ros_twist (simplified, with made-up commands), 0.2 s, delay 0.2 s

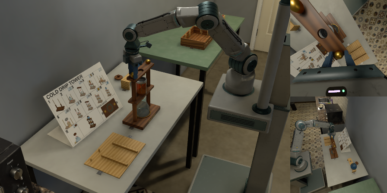R 553 254 322, 0 0 -100, -79 61 0, 37. Base. Camera -68 1550 1167, 33 -76 -56, -92 -39 -1

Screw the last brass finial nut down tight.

twist: {linear: {x: 0.001, y: 0.001, z: 0.003}, angular: {x: 0.01, y: 0.02, z: 2.03}}
gripper: {position: 0.037}
cmd_vel: {linear: {x: 0.000, y: 0.000}, angular: {z: 0.00}}
